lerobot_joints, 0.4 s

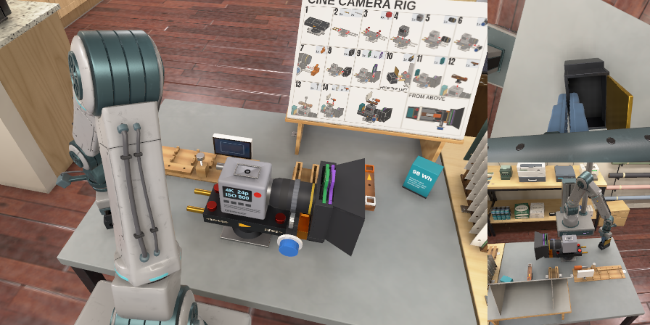R joints -9 22 38 130 -24 35 -53, 337 250 78, 0 0 -100, 88 47 0, 3. Torso joints 580. Base. Camera -112 -196 795, 68 18 -71, 23 -97 -2
{"j1.pos": -9.1, "j2.pos": 22.3, "j3.pos": 37.7, "j4.pos": 129.8, "j5.pos": -23.9, "j6.pos": 34.5, "j7.pos": -53.1, "grip.pos": 3, "t1.pos": 579.7, "forward.pos": 0.0, "left.pos": 0.0, "turn_left.pos": 0.0}

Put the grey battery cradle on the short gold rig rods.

{"j1.pos": -10.6, "j2.pos": 19.4, "j3.pos": 29.5, "j4.pos": 129.4, "j5.pos": -16.4, "j6.pos": 34.7, "j7.pos": -30.4, "grip.pos": 0, "t1.pos": 579.8, "forward.pos": 0.0, "left.pos": 0.0, "turn_left.pos": 0.0}
